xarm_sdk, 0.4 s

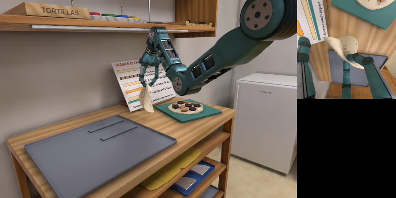R 597 -191 181, 9 13 -99, -83 55 0, 66, tips 0 -103 144, 9 5 151, -9 5 152. Base. Camera 13 546 384, 59 -76 -28, -79 -61 -3
arm.set_servo_cartesian([597.1, -190.9, 181.2, -180.0, 9.0, -123.4])
arm.set_gripper_position(378)
arm.move_thumb(0.0, -103.1, 143.5)
arm.move_index(8.5, 4.9, 151.2)
arm.move_middle(-9.2, 5.3, 151.9)
base.move(0.0, 0.0, 0.0)

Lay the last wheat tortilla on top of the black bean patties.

arm.set_servo_cartesian([586.5, -275.1, 163.4, -180.2, 7.3, -130.4])
arm.set_gripper_position(295)
arm.move_thumb(0.0, -103.0, 143.6)
arm.move_index(0.9, 0.7, 146.8)
arm.move_middle(-0.6, 0.1, 147.0)
base.move(0.1, 0.0, 0.0)
